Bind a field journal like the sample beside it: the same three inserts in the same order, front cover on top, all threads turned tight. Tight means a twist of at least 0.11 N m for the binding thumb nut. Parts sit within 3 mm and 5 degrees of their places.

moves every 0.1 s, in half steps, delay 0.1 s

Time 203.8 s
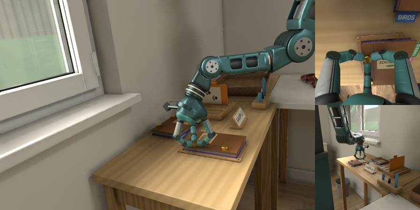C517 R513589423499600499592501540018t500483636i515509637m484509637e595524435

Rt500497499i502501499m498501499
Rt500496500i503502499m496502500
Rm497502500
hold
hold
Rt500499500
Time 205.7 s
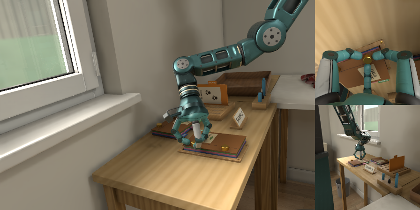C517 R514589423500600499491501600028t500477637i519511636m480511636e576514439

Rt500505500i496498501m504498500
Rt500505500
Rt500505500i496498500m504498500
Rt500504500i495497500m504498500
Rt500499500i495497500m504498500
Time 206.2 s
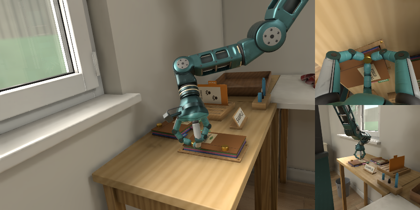C517 R514589423500600499492501600019t500482637i516509637m484509637e576514439

Rt500502498i496498497m504498497
Rt500507494i490494492m510494492
Rt500509494i489493490m512493491
R500502500502532498500m511494492
R500500500502578498500
R500500500500606500500m511493492
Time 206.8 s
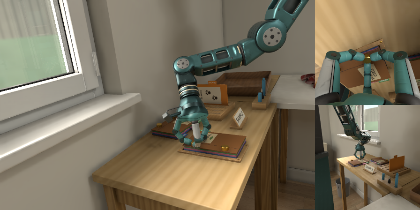C517 R513589423500600500500500600017t500483636i514508636m485509636e577515439

R500500500500614502500t500509494i488493491m513492490
R500500500500610502500t500510494m513492490
R500500498500604500500t500511493i486492489m515491488
R498500498498584502500m515491488
R499500496498544502500m515491488
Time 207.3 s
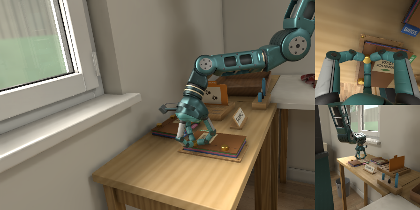C517 R514589423500600500583499557016t500483636i514508636m485508636e593523436

Rm515490488
hold
hold
R498500498500502500500t500506496i491495494m509494494
Rt500501500i499499500m501499500
Rt500499500i501500500m499500500
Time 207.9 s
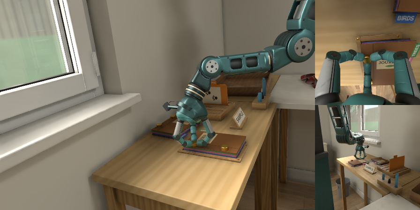C517 R513589423499600500592501540016t500484636i514508636m485509636e595524435

R500502498t500498500i501501500m499501500
Rt500497500i502501500m498501500
Rt500497500i502501500m498501500
Rt500496500i503502499m496502499
Ri503502499m498501500
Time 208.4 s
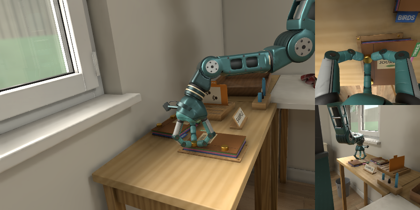C517 R513589423499600499592501539022t500481636i516509636m483510636e595524435

hold
Ri502501500m499500500
hold
Rt500499501i500500501
Ri500500501
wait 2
R500480500t500495500i504503500m495503501
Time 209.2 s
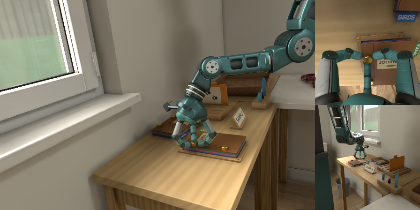C517 R513589423499600499592501539029t500477637i520511637m480511636e595524435

R502460500t500492500i507504500m493504501
R504452501500494498500
R508452501500486498500m496502500
R512448502500478500500
R516448501500474500500
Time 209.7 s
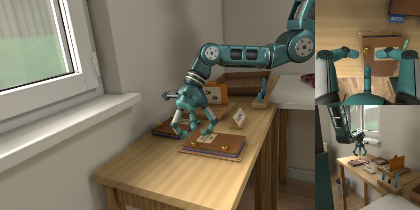C517 R515578423500600500589500546044t500469637i526515637m474515637e596524436

R518448501500470500500
R518446501500470498500
R518446503500470498500
R516450503500472498500
R512462502500478498500
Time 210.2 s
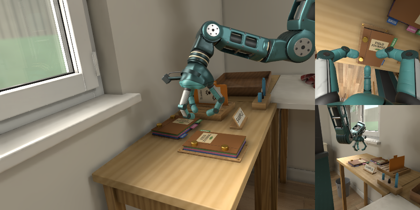C517 R519564423500600500574500568045t500469637i527515637m473515637e596524437

R508472500500486500500
R504486499498492500500
hold
R500500500
hold
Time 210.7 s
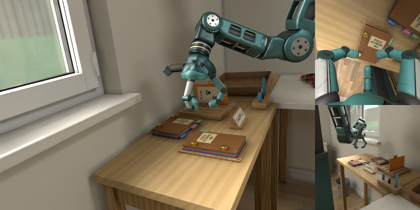C517 R521559424500600499567501575045t500469637i527515637m473515637e595523438

hold
hold
R498500500
hold
R498500500
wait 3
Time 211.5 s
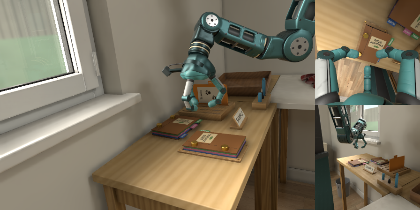C517 R521559423500600499567501575045t500469637i527515637m473515637e595523438

hold
hold
hold
hold
hold
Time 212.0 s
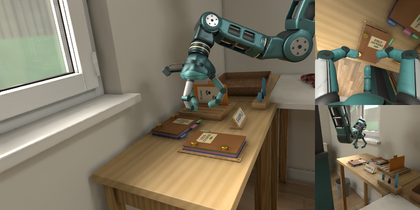C517 R521559423500600499567501575045t500469637i527515637m473515637e595523438

done
